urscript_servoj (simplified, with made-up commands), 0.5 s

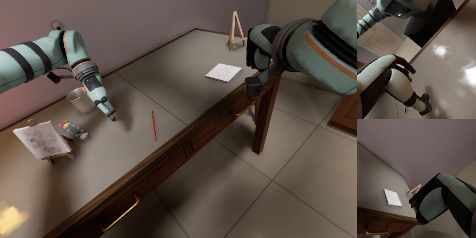R joints 123 46 -75 102 -158 65 -126, 663 83 169, 45 27 -85, 72 44 53, 0, tips 18 37 67, 14 40 105, 5 37 62. L joints -43 128 56 64 -74 125 17, 524 437 72, 0 0 -100, 45 89 0, 35, tips 13 -7 95, 13 -72 97, 5 -36 62. Torso joints 43. Camera 311 45 364, 58 43 -69, 41 -89 -20
right: servoj([2.1515, 0.8026, -1.3050, 1.7726, -2.7497, 1.1393, -2.1913])
right: rq_move(255)
right: set_thumb([0.018, 0.037, 0.067])
right: set_index([0.014, 0.040, 0.105])
right: set_middle([0.005, 0.037, 0.062])
left: servoj([-0.7574, 2.2399, 0.9770, 1.1104, -1.2836, 2.1869, 0.2907])
left: rq_move(144)
left: set_thumb([0.013, -0.007, 0.095])
left: set_index([0.013, -0.072, 0.097])
left: set_middle([0.005, -0.036, 0.062])
set_torso([0.043])

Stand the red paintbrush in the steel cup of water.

right: set_thumb([0.018, 0.037, 0.068])
right: set_middle([0.005, 0.036, 0.062])
left: servoj([-0.7479, 2.1261, 1.0454, 1.3540, -1.0522, 1.7418, 0.9516])
left: rq_move(213)
left: set_thumb([0.014, -0.021, 0.091])
left: set_index([0.013, -0.061, 0.092])
left: set_middle([0.005, -0.037, 0.062])
